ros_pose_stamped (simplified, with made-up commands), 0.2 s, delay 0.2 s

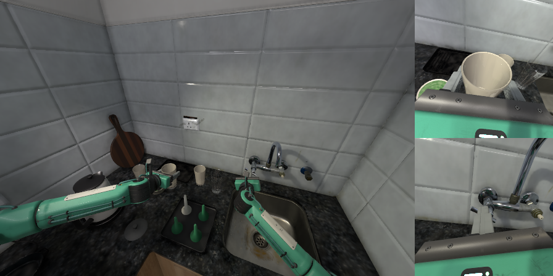R 739 -148 181, 97 -25 -7, -22 -92 32, 0. L 664 261 205, 91 -21 -36, -22 -98 0, 69. Base. Camera 146 12 697, 87 10 -47, 12 -99 0
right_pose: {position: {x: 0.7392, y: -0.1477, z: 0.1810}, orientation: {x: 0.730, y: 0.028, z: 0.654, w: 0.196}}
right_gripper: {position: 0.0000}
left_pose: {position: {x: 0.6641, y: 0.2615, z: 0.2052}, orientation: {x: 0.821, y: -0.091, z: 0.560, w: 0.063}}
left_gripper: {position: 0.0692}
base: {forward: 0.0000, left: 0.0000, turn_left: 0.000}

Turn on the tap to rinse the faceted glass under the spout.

right_pose: {position: {x: 0.7737, y: -0.1574, z: 0.1798}, orientation: {x: 0.730, y: 0.028, z: 0.654, w: 0.196}}
left_pose: {position: {x: 0.6639, y: 0.2615, z: 0.2057}, orientation: {x: 0.821, y: -0.091, z: 0.560, w: 0.063}}
left_gripper: {position: 0.0509}
base: {forward: 0.0001, left: 0.0000, turn_left: 0.000}
